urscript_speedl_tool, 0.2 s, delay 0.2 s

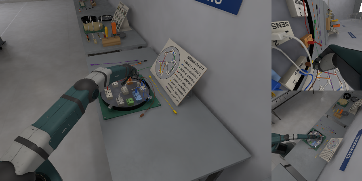R 30 678 937, 64 75 20, -30 0 95, 0, tips 16 42 125, 18 52 126, 6 44 64. Base. Camera 766, 0 65 76, 100 0 0

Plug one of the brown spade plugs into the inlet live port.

speedl(in_tool([0.012, -0.005, 0.009, 0.00, 0.00, 0.00]), a=5)
rq_move(254)
set_thumb([0.000, 0.000, 0.000])
set_index([0.000, 0.000, 0.000])
set_middle([0.000, 0.000, 0.000])
set_base([0.000, 0.000, 0.00])
